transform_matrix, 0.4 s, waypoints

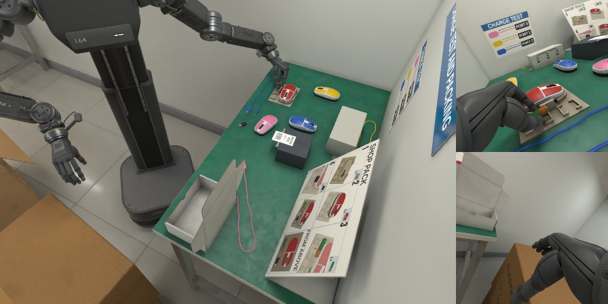R 414 -156 939, 30 25 -92, 95 5 32, 81, tips 13 -10 103, 18 89 104, 3 90 105, -11 90 102, -24 88 86. L 67 689 835, 42 -15 -90, -68 -71 -20, 3, tips 14 -28 105, 14 -49 106, 5 -38 53, -8 -35 47, -18 -35 43. Base. Camera 1045 151 1676, -60 17 -78, 28 96 -1
right matrix: -0.127 0.947 0.295 0.414 0.968 0.053 0.246 -0.156 0.217 0.317 -0.923 0.939; gripper: 0.081; thumb: 0.013 -0.010 0.103; index: 0.018 0.089 0.104; middle: 0.003 0.090 0.105; ring: -0.011 0.090 0.102; little: -0.024 0.088 0.086
left matrix: 0.603 -0.679 0.419 0.067 -0.692 -0.707 -0.149 0.689 0.397 -0.200 -0.896 0.835; gripper: 0.003; thumb: 0.014 -0.028 0.105; index: 0.014 -0.049 0.106; middle: 0.005 -0.038 0.053; ring: -0.008 -0.035 0.047; little: -0.018 -0.035 0.043
base: 0.000 0.000 0.000

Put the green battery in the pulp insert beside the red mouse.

right matrix: -0.123 0.949 0.290 0.414 0.970 0.052 0.239 -0.156 0.212 0.310 -0.927 0.938
left matrix: 0.610 -0.674 0.417 0.065 -0.688 -0.711 -0.144 0.689 0.394 -0.199 -0.897 0.829; gripper: 0.000; thumb: 0.015 -0.041 0.101; index: 0.015 -0.036 0.101
